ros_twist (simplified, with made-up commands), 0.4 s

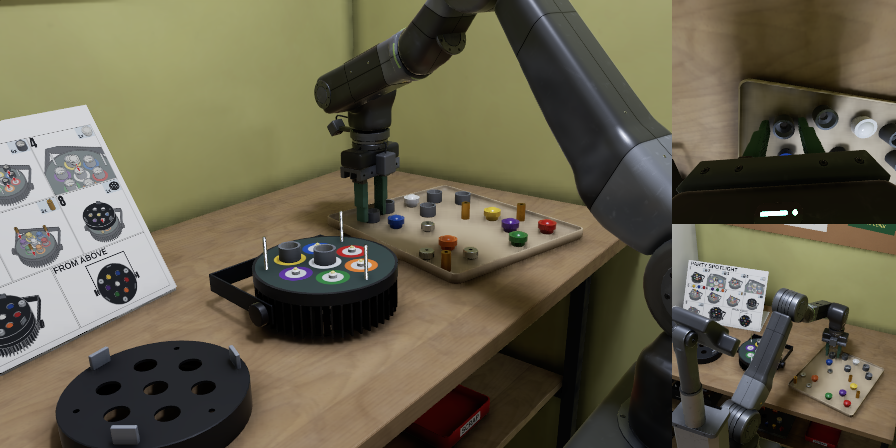R 668 -192 27, 0 0 -100, 0 -100 0, 40. Base. Camera -49 677 414, 64 -69 -34, -74 -67 -4

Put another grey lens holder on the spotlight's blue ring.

twist: {linear: {x: -0.001, y: 0.001, z: -0.003}, angular: {x: 0.00, y: 0.00, z: 0.00}}
gripper: {position: 0.000}
cmd_vel: {linear: {x: 0.000, y: 0.000}, angular: {z: 0.000}}
